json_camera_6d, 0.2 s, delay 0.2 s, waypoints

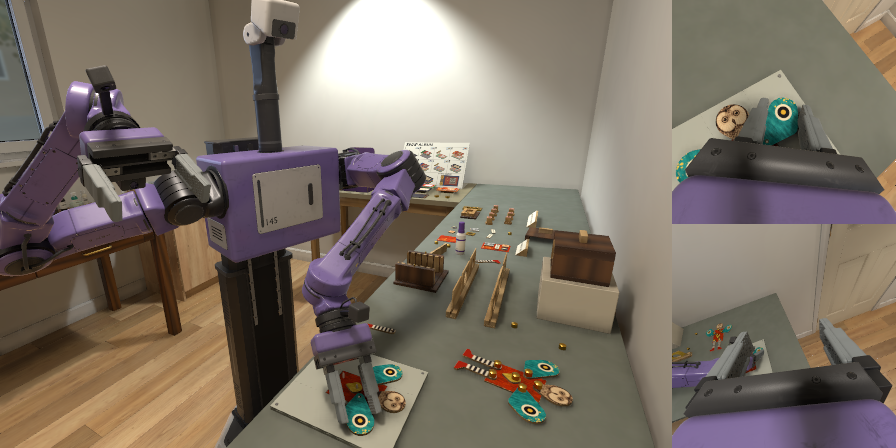R -211 -33 438, 66 61 -43, -68 24 -69, 94. L 35 289 565, 25 88 -40, -95 13 -29, 43. Base. Camera 472, -4 -96 -29
{"right": {"position": [-0.211, -0.033, 0.438], "rotation": [0.319, -0.751, -0.579, -0.680, 0.244, -0.691], "gripper": 0.094}, "left": {"position": [0.035, 0.289, 0.565], "rotation": [0.203, -0.454, -0.868, -0.948, 0.132, -0.291], "gripper": 0.043}, "base": [0.000, 0.000, 0.000]}

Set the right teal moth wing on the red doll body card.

{"right": {"position": [-0.211, -0.034, 0.439], "rotation": [0.319, -0.751, -0.579, -0.680, 0.244, -0.692], "gripper": 0.094}, "left": {"position": [0.035, 0.292, 0.566], "rotation": [0.196, -0.452, -0.870, -0.952, 0.124, -0.279], "gripper": 0.039}, "base": [0.001, 0.000, 0.001]}
